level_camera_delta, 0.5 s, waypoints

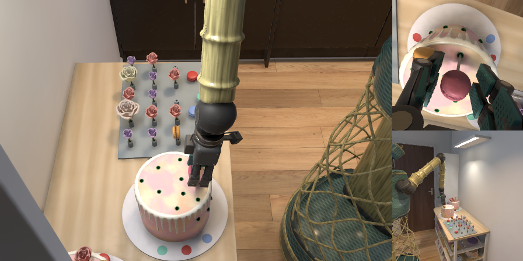R 5 952 582, -15 99 -1, 2 -1 -100, 49. Camera 1169, 0 80 60, 100 0 0

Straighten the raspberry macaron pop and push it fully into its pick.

R500500499500500500492
